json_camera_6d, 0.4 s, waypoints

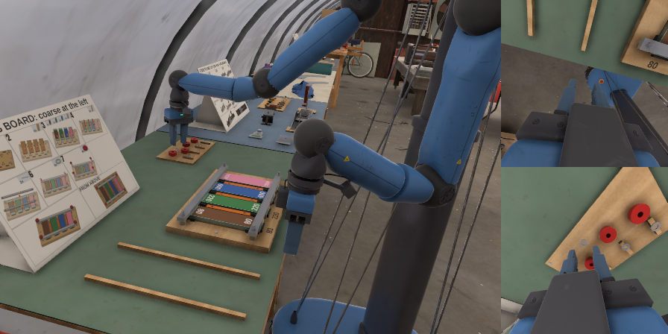R -269 -97 1439, -9 92 38, 79 -17 59, 32. L 84 153 790, -14 92 37, 17 -34 92, 32. Base. Camera 530, 9 -92 -38
{"right": {"position": [-0.269, -0.097, 1.439], "rotation": [-0.612, -0.353, 0.707, 0.785, -0.170, 0.595], "gripper": 0.032}, "left": {"position": [0.084, 0.153, 0.790], "rotation": [-0.976, -0.193, 0.103, 0.165, -0.343, 0.925], "gripper": 0.032}, "base": [0.000, 0.000, 0.000]}

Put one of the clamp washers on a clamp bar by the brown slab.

{"right": {"position": [-0.278, -0.079, 1.457], "rotation": [-0.612, -0.354, 0.707, 0.786, -0.170, 0.595], "gripper": 0.032}, "left": {"position": [0.084, 0.153, 0.790], "rotation": [-0.976, -0.192, 0.103, 0.165, -0.343, 0.925], "gripper": 0.032}, "base": [0.000, 0.000, 0.001]}
